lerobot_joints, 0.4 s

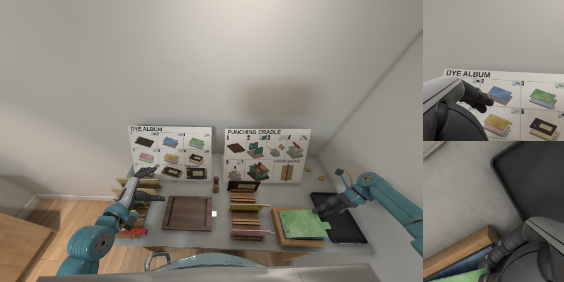R joints 17 51 -22 47 86 -92 52, 287 -442 87, -24 92 -30, -6 -33 -94, 0, tips 16 40 124, 24 52 125, 7 53 125. L joints -31 12 2 132 27 -29 32, 360 191 230, 49 -60 -63, -87 -39 -31, 96, tips 15 12 123, 21 -106 124, 4 -106 125. Torso joints 507. Base. Camera 101 -2 716, 70 -2 -72, -3 -100 0
{"right_j1.pos": 17.3, "right_j2.pos": 51.4, "right_j3.pos": -21.6, "right_j4.pos": 47.3, "right_j5.pos": 86.0, "right_j6.pos": -92.3, "right_j7.pos": 52.1, "right_grip.pos": 0, "right_thumb_x.pos": 15.7, "right_thumb_y.pos": 40.5, "right_thumb_z.pos": 123.7, "right_index_x.pos": 23.7, "right_index_y.pos": 52.0, "right_index_z.pos": 125.2, "right_middle_x.pos": 6.6, "right_middle_y.pos": 53.3, "right_middle_z.pos": 124.8, "left_j1.pos": -31.1, "left_j2.pos": 11.7, "left_j3.pos": 2.1, "left_j4.pos": 132.2, "left_j5.pos": 27.4, "left_j6.pos": -29.2, "left_j7.pos": 32.0, "left_grip.pos": 100, "left_thumb_x.pos": 15.1, "left_thumb_y.pos": 11.9, "left_thumb_z.pos": 123.1, "left_index_x.pos": 21.2, "left_index_y.pos": -105.6, "left_index_z.pos": 124.3, "left_middle_x.pos": 4.1, "left_middle_y.pos": -106.2, "left_middle_z.pos": 125.3, "t1.pos": 506.8, "forward.pos": 0.0, "left.pos": 0.0, "turn_left.pos": 0.0}

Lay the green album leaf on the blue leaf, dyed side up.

{"right_j1.pos": 10.5, "right_j2.pos": 55.0, "right_j3.pos": -20.9, "right_j4.pos": 61.0, "right_j5.pos": 83.1, "right_j6.pos": -86.0, "right_j7.pos": 62.9, "right_grip.pos": 1, "right_thumb_x.pos": 15.4, "right_thumb_y.pos": 37.8, "right_thumb_z.pos": 124.0, "right_index_x.pos": 24.1, "right_index_y.pos": 54.7, "right_index_z.pos": 125.4, "right_middle_x.pos": 6.2, "right_middle_y.pos": 56.0, "right_middle_z.pos": 125.2, "left_j1.pos": -31.1, "left_j2.pos": 11.8, "left_j3.pos": 2.1, "left_j4.pos": 132.1, "left_j5.pos": 27.4, "left_j6.pos": -29.2, "left_j7.pos": 32.0, "left_grip.pos": 100, "left_thumb_x.pos": 15.1, "left_thumb_y.pos": 11.9, "left_thumb_z.pos": 123.1, "left_index_x.pos": 21.2, "left_index_y.pos": -105.6, "left_index_z.pos": 124.3, "left_middle_x.pos": 4.1, "left_middle_y.pos": -106.1, "left_middle_z.pos": 125.3, "t1.pos": 506.8, "forward.pos": -0.1, "left.pos": -0.1, "turn_left.pos": 0.0}
